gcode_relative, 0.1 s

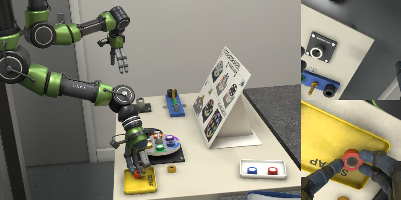R 430 -227 29, 0 0 -100, -58 82 -1, 21, tips 0 -19 144, 12 20 146, -12 18 146. L 309 457 186, 0 0 -100, -43 90 0, 126, tips 0 75 145, 12 -74 147, -12 -74 147. Base. Camera 562 -1539 743, -6 94 -34, 100 4 -7

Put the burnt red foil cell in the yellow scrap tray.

T1 G91 G1 X0.5 Y-0.1 Z-0.5 A0.0 B0.0 C0.0 S6.0
